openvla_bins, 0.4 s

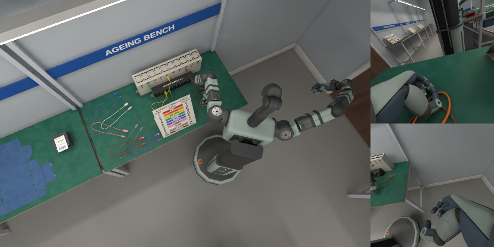R 895 -223 1535, -72 54 44, -1 -64 77, 10, tips 14 23 91, 14 55 91, 6 37 62, -8 34 56. L 169 -159 1862, -25 64 73, -86 -49 14, 0, tips 15 -32 91, 16 -42 92, 6 -38 52, -8 -36 47. Base. Camera 2523, 2 -30 -95

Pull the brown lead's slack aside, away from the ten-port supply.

128 128 128 128 128 128 32 128 128 128 128 128 128 128 128 128 128 128 128 128 128 128 128 128 128 17 127 140 132 126 113 132 128 129 135 128 129 134 128 128 128
